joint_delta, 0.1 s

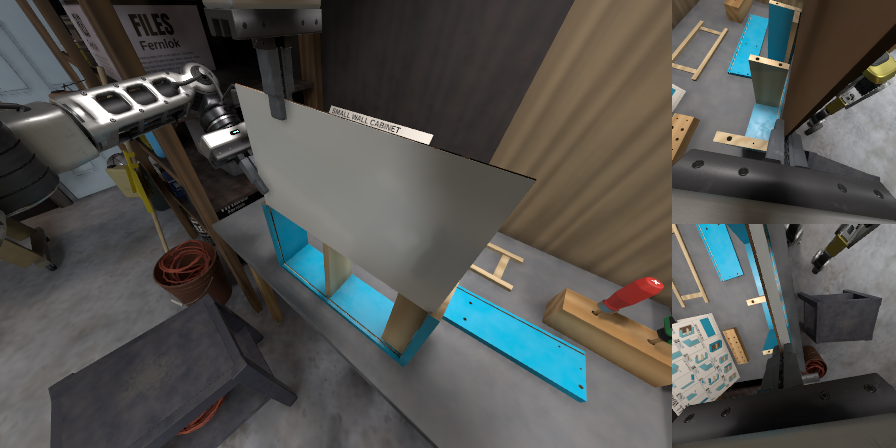R joints 128 -6 -102 56 130 -98 10, 437 70 448, 1 2 -100, -77 64 0, 2. L joints 92 30 -91 55 -46 101 -100, 495 141 284, -44 -53 -73, -77 64 0, 3. Torso joints 465. Base. Head 0 44. Camera 122 0 542, 72 0 -70, 0 -100 0

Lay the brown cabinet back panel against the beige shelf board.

R497494498489501491497498 L497498500494501500498497 B500500500
